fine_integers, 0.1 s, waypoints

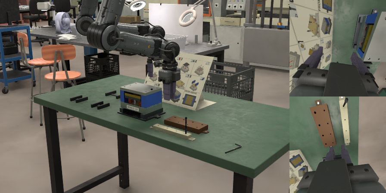R 222 -139 145, -1 1 -100, -88 -47 0, 24. L 300 200 170, 0 0 -100, -94 -34 0, 94. Base. Camera -389 -1604 622, 31 91 -29, 94 -33 -2
22186,-13947,14480,-26939,16122,120,2419,30044,19990,16989,-25698,18029,-14,9372,0,0,0

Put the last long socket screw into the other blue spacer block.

22528,-16438,14119,-27584,15001,103,2419,30051,19996,16992,-25691,18024,-12,9372,-18,-13,-1
